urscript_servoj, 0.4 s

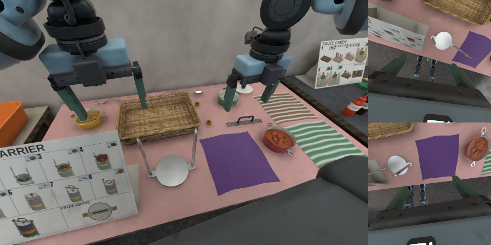R joints -3 136 33 116 128 -73 43, 408 -283 1126, 0 0 -100, 0 -100 0, 110. L joints 121 16 -69 95 -77 113 -97, 430 43 1173, 0 0 -100, 0 -100 0, 110. Torso joints 452. Base. Head -18 46. Camera 162 -23 1368, 66 -22 -72, -31 -95 0
servoj([-0.0588, 2.3696, 0.5736, 2.0276, 2.2262, -1.2752, 0.7568]) # right
rq_move(0) # right
servoj([2.1119, 0.2821, -1.1958, 1.6622, -1.3522, 1.9670, -1.6850]) # left
rq_move(0) # left
set_torso([0.452])
set_base([0.000, 0.000, 0.0000])
set_head([-0.3156, 0.8001])

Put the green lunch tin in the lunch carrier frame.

servoj([-0.0526, 2.3679, 0.5742, 2.0329, 2.2276, -1.2769, 0.7600]) # right
servoj([2.1139, 0.2841, -1.1936, 1.6689, -1.3482, 1.9682, -1.6792]) # left
set_base([0.093, -0.058, -0.0015])
